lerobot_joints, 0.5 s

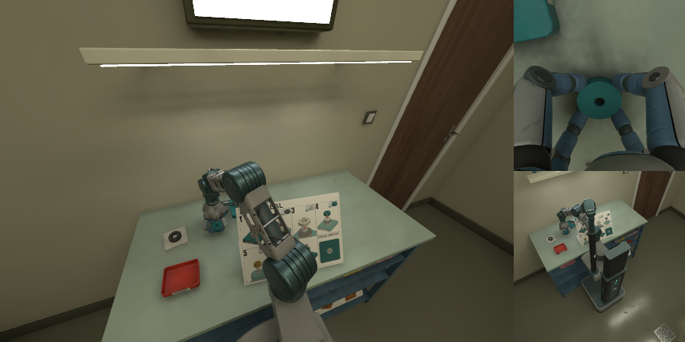R joints 9 -32 37 92 0 51 -102, 621 146 20, 0 0 -100, -58 82 0, 52, tips 0 -35 157, 35 0 157, 0 36 157, -35 0 158. Torso joints 585. Base. Camera 24 135 726, 79 -26 -56, -32 -95 0
{"j1.pos": 8.9, "j2.pos": -32.0, "j3.pos": 37.3, "j4.pos": 91.7, "j5.pos": -0.4, "j6.pos": 51.0, "j7.pos": -101.7, "grip.pos": 32, "thumb_x.pos": 0.0, "thumb_y.pos": -35.1, "thumb_z.pos": 156.8, "index_x.pos": 35.1, "index_y.pos": 0.0, "index_z.pos": 157.5, "middle_x.pos": 0.0, "middle_y.pos": 35.5, "middle_z.pos": 157.1, "ring_x.pos": -35.3, "ring_y.pos": 0.0, "ring_z.pos": 157.6, "t1.pos": 585.2, "forward.pos": 0.0, "left.pos": 0.0, "turn_left.pos": 0.0}

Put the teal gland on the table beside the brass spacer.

{"j1.pos": 8.7, "j2.pos": -31.6, "j3.pos": 34.0, "j4.pos": 90.4, "j5.pos": -0.4, "j6.pos": 55.6, "j7.pos": -101.9, "grip.pos": 44, "thumb_x.pos": 0.0, "thumb_y.pos": -44.6, "thumb_z.pos": 157.0, "index_x.pos": 45.1, "index_y.pos": 0.0, "index_z.pos": 157.7, "middle_x.pos": 0.0, "middle_y.pos": 45.0, "middle_z.pos": 157.3, "ring_x.pos": -45.3, "ring_y.pos": 0.0, "ring_z.pos": 157.8, "t1.pos": 585.2, "forward.pos": 0.1, "left.pos": 0.0, "turn_left.pos": 0.0}
